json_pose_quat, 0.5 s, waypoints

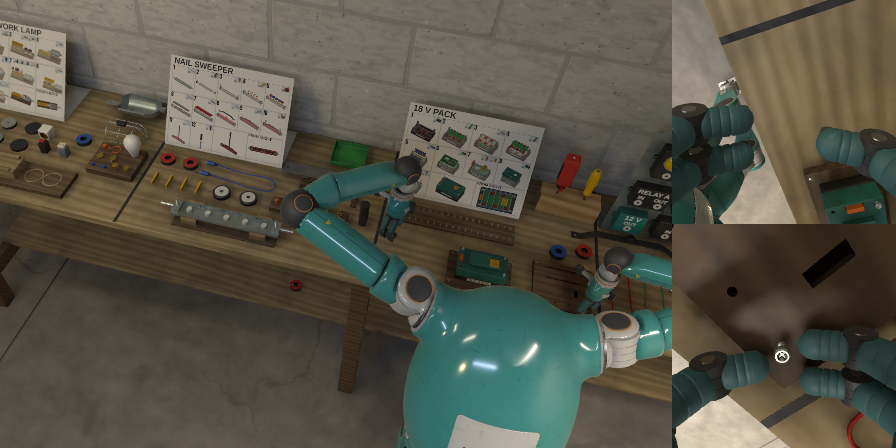R 329 -276 18, 0 0 -100, 80 -60 0, 16, tips 0 -17 129, 12 16 131, -12 16 130. L 345 303 172, 0 0 -100, 93 -36 0, 33, tips 0 26 129, 12 -24 131, -12 -24 131. Base. Camera -786 299 1485, 64 10 -76, 22 -97 6
{"right": {"position": [0.329, -0.276, 0.018], "rotation": [0.000, -0.895, -0.445, 0.000], "gripper": 0.016, "thumb": [0.000, -0.017, 0.129], "index": [0.012, 0.016, 0.131], "middle": [-0.012, 0.016, 0.130]}, "left": {"position": [0.345, 0.303, 0.172], "rotation": [0.000, 0.825, 0.565, 0.003], "gripper": 0.033, "thumb": [0.000, 0.026, 0.129], "index": [0.012, -0.024, 0.131], "middle": [-0.012, -0.024, 0.131]}, "base": [0.000, 0.000, 0.000]}

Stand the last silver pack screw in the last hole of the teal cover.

{"right": {"position": [0.329, -0.276, 0.017], "rotation": [0.000, -0.895, -0.446, -0.001], "gripper": 0.005, "thumb": [0.000, -0.012, 0.129], "index": [0.012, 0.011, 0.131], "middle": [-0.012, 0.011, 0.130]}, "left": {"gripper": 0.034}}
